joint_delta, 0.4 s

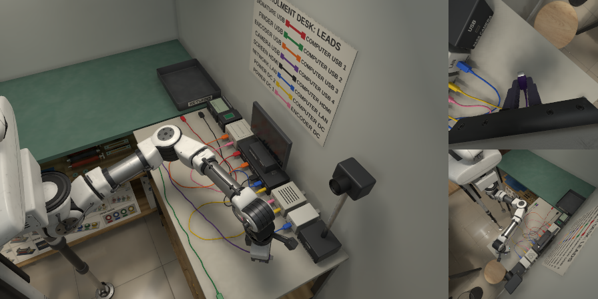R joints -15 99 87 93 -93 -85 -39, 729 -313 63, 14 -11 -98, -63 -77 0, 16. Torso joints 539. Base. Camera 444 -601 976, 30 59 -75, 89 -45 1

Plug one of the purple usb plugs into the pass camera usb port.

R558503518374516489402484 B500500500
